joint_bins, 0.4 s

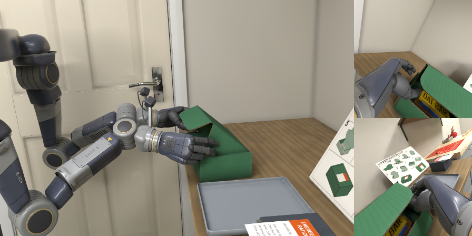R joints -46 21 8 90 -68 -64 129, 587 -12 920, 88 30 -37, 38 -91 17, 0, tips 18 39 124, 28 54 126, 5 50 123, -10 43 56, -22 42 51. L joints 72 13 -80 112 -20 -40 99, 574 203 922, 81 -45 -38, -54 -82 -17, 49, tips 15 -15 124, 24 -79 126, 7 -79 125, -10 -40 66, -22 -39 60. Torso joints 505. Base. Camera 472 -860 1247, 3 96 -27, 100 -5 -6

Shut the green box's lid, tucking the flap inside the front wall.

128 128 128 128 128 128 128 0 128 128 128 127 127 127 128 128 128 128 128 128 128 128 128 124 170 148 145 178 102 120 130 128 127 128 128 128 128 128 128 128 128 128 128 128 128 128 128 128 128 128
